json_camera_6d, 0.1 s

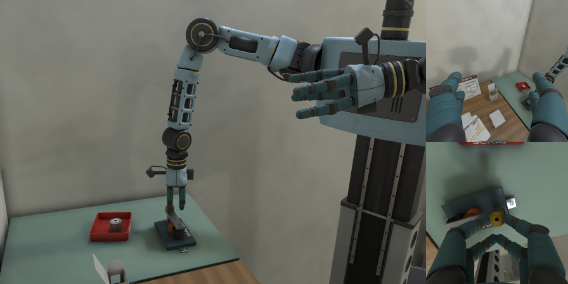R -117 201 1166, -4 95 29, -11 -30 95, 17, tips 18 -17 130, 19 17 130, -19 4 127, -19 -6 127. L 151 -83 646, -97 14 19, 14 -32 94, 112, tips 19 66 131, 19 -66 131, -19 -66 131, -19 66 131. Camera 620, 4 -95 -30
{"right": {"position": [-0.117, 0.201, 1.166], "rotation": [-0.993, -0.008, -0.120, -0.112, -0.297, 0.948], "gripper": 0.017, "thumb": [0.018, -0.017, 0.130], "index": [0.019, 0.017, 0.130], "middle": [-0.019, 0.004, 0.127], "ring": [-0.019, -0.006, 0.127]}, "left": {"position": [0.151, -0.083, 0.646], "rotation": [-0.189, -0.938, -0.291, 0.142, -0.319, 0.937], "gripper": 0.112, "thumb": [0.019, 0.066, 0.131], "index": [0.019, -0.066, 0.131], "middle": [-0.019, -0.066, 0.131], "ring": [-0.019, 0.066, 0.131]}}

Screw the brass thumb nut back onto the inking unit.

{"right": {"position": [-0.119, 0.205, 1.155], "rotation": [-0.882, -0.169, 0.440, 0.470, -0.248, 0.847], "gripper": 0.003, "thumb": [0.018, 0.003, 0.122], "index": [0.019, -0.015, 0.113], "middle": [-0.019, -0.013, 0.115], "ring": [-0.019, 0.013, 0.116]}, "left": {"position": [0.151, -0.083, 0.646], "rotation": [-0.190, -0.938, -0.291, 0.143, -0.319, 0.937], "gripper": 0.112, "thumb": [0.019, 0.066, 0.131], "index": [0.019, -0.066, 0.131], "middle": [-0.019, -0.066, 0.131], "ring": [-0.019, 0.066, 0.131]}}
